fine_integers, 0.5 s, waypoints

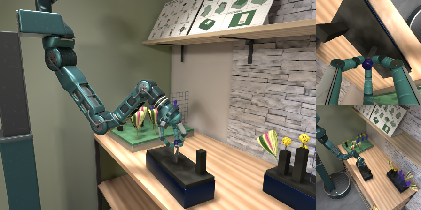R 409 -422 169, 28 -8 -96, -23 96 -15, 20, tips 0 -19 152, 15 9 152, -16 9 152. Base. Camera -81 -1057 489, 52 83 -21, 85 -53 1
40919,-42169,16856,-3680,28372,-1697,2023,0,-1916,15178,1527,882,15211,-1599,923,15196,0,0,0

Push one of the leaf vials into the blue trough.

40933,-42139,13613,-3668,28415,-1623,335,0,-1012,14826,479,33,14660,-546,271,14642,0,0,2
